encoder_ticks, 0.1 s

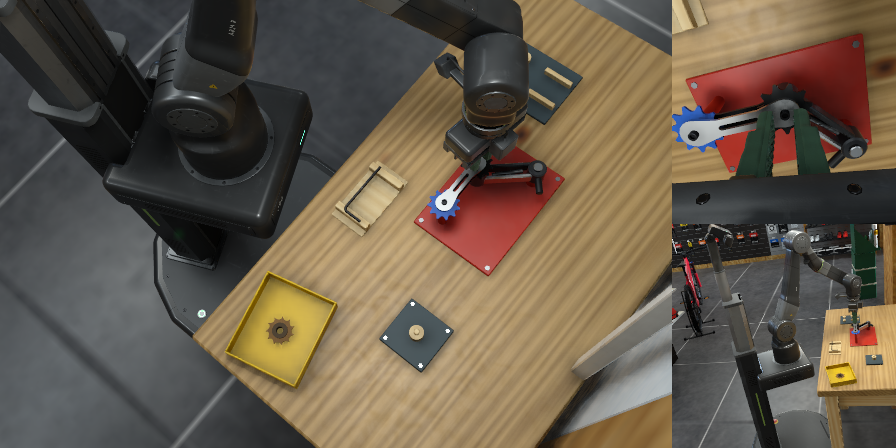R joints -12 28 100 0 52 45, 477 25 105, 0 0 -100, 54 84 0, 15. Torso joints 459. Camera 494 -456 1109, -18 31 -94, 96 28 -9
1908,2371,3185,2049,2636,2561,15,459

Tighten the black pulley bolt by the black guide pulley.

1907,2382,3190,2049,2621,2562,0,459
